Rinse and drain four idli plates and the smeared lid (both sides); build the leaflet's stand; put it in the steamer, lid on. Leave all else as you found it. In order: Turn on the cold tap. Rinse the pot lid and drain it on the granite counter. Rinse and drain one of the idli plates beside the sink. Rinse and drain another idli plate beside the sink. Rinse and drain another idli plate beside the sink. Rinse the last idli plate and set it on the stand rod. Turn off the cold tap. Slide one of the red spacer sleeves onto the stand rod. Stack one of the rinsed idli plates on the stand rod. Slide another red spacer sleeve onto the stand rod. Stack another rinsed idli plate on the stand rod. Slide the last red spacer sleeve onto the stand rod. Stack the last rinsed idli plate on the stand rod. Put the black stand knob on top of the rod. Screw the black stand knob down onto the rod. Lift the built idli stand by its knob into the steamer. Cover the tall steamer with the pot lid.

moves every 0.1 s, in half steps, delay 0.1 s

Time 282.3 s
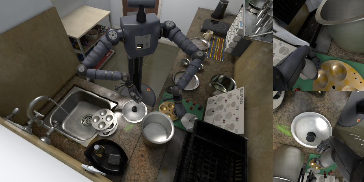C554 R513727392565532431487594532021t515529624i521565625m504564625r488564622l473566609e410682423 L579738364501600500465500594000t521456580i518453624m506456575r490460566l478461560e616662449

R601506545511514507500
R598510553511516511500
R596514557511518513500
R595520561513520513500
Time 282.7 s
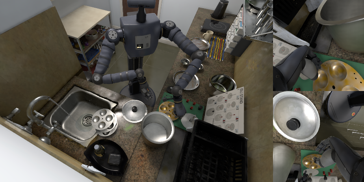C554 R534729402554542427485590541021t515529624i521565625m504564625r488564622l473566609e439693416 L579738364501600500465500594000t521456580i518453624m506456575r490460566l478461560e616662449

R593524564513522515500e648524497
R591530562511524519500
R588532552509524519500
R573540515509518515500
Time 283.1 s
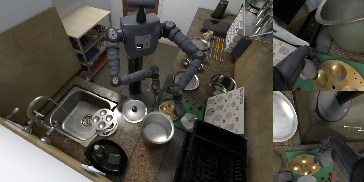C554 R553736414534554423481584551021t515529624i521565625m504564625r488564622l473566609e470698418 L579738364500600500465500594000t521456580i518453624m506456575r490460566l478461560e616663449

R555544478505510510500
R526530472502504504500
R507510487 L498500498
hold
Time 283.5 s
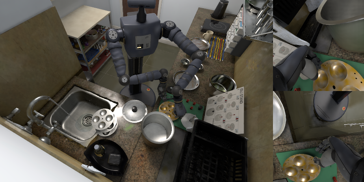C554 R560743411527557423480582554021t515529624i521565625m504564625r488564622l473566609e479698421 L579738364500600500465500594000t521456580i518453624m506456575r490460566l478461560e616663449

hold
hold
hold
R500500498
